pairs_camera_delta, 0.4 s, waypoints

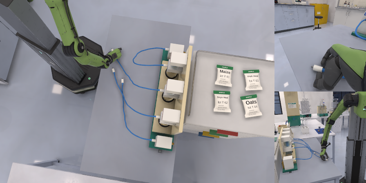R -166 -278 1636, -21 -23 95, 90 -42 9, 14, tips 17 26 107, 17 67 108, 6 43 74, -10 40 66. Base. Camera 1533, -1 -22 -97

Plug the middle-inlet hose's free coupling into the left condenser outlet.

position x=-1 y=+0 z=+8 rotation rx=-1.5 ry=+0.6 rz=-0.2 grip=-2 thumb thumb_x=+0 thumb_y=+3 thumb_z=+0 index index_x=+0 index_y=-3 index_z=+0 middle middle_x=+0 middle_y=+0 middle_z=-1 ring ring_x=+0 ring_y=+0 ring_z=+0 | base forward=+0 left=+0 turn_left=+0.0
